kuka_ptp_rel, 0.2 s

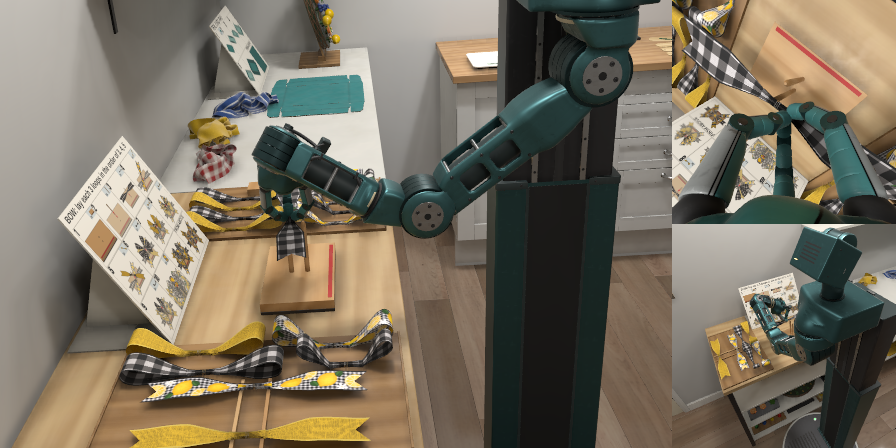R joints 86 46 79 -69 -105 -123, -43 -511 1033, -42 -2 -91, 91 6 -42, 0, tips 0 1 147, 11 6 153, -9 5 154. Torso joints 669. Base. Camera 1305 -369 1633, -90 -4 -42, -1 100 -7

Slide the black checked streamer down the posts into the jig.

PTP_REL {A1 0.83, A2 0.04, A3 -0.72, A4 -1.03, A5 -1.10, A6 1.31}
GRIP(17.4)
